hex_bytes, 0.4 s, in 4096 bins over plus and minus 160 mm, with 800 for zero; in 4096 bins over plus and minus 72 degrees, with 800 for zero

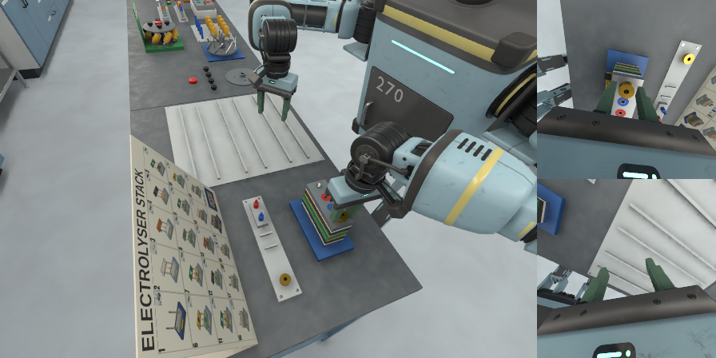R 37 435 626, 0 100 -1, -91 0 42, 65. L 199 481 307, -1 100 0, -95 -1 -31, 34. Base. Camera 619, 4 76 64, 100 -6 0

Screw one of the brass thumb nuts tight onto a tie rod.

8008008008008008006948007FF806800800800D2C800800800
